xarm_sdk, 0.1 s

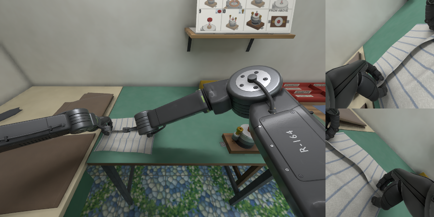R 510 66 12, 2 0 -100, 100 0 2, 24, tips 13 22 104, 18 57 105, 3 60 105, -11 57 102, -23 59 92. L 518 262 12, 2 0 -100, -100 1 -2, 21, tips 14 -26 103, 18 -54 104, 3 -64 105, -11 -57 102, -23 -59 92. Base. Head 0 40. Camera 137 1 478, 76 0 -64, 0 -100 0
right.set_servo_cartesian([510.2, 65.6, 12.3, 179.1, 0.2, 89.9])
right.set_gripper_position(252)
right.move_thumb(12.9, 22.2, 103.9)
right.move_index(17.6, 57.5, 104.7)
right.move_middle(3.5, 59.8, 104.6)
right.move_ring(-10.5, 57.2, 102.0)
right.move_little(-23.3, 59.1, 92.0)
left.set_servo_cartesian([517.6, 261.7, 11.8, -179.1, -0.1, -90.5])
left.set_gripper_position(218)
left.move_thumb(13.7, -25.6, 102.7)
left.move_index(17.7, -53.5, 104.1)
left.move_middle(3.2, -64.1, 104.5)
left.move_ring(-10.7, -56.9, 102.2)
left.move_little(-23.3, -58.6, 91.6)
base.move(0.0, 0.0, 0.0)
head.move(0.0, 40.0)

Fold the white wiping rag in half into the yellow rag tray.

right.set_servo_cartesian([511.4, 65.4, 10.5, 178.9, 0.2, 89.9])
right.set_gripper_position(142)
right.move_thumb(13.9, 30.2, 101.9)
right.move_index(17.6, 55.3, 104.7)
right.move_middle(3.4, 57.5, 104.7)
right.move_ring(-10.5, 54.2, 102.0)
right.move_little(-23.3, 56.1, 92.0)
left.set_servo_cartesian([517.3, 262.0, 9.8, -179.3, -0.1, -90.5])
left.set_gripper_position(162)
left.move_thumb(13.4, -28.2, 102.1)
left.move_index(17.7, -52.3, 104.3)
left.move_middle(3.2, -60.4, 104.4)
left.move_ring(-10.7, -54.4, 102.2)
left.move_little(-23.3, -56.1, 91.6)
base.move(0.0, 0.1, 0.0)
head.move(-0.1, 40.1)
